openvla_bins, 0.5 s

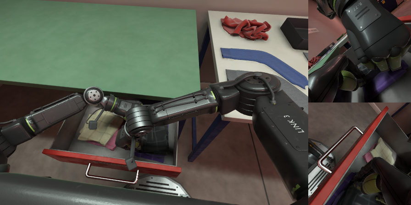R -71 172 568, 34 52 78, -93 10 34, 0, tips 15 36 125, 22 50 125, 3 49 126, -13 47 122, -28 49 110. L -53 89 631, 35 56 75, -93 11 35, 1, tips 16 -36 126, 22 -51 126, 4 -52 126, -12 -47 122, -28 -49 109. Base. Head 7 56. Camera 1295, 0 -56 -83

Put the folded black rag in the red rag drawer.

119 128 130 129 122 132 0 128 128 128 128 128 128 128 128 128 128 128 128 128 128 128 120 128 130 129 123 131 0 128 128 128 128 128 128 128 128 128 128 128 128 128 128 128 128 128 128 128 128
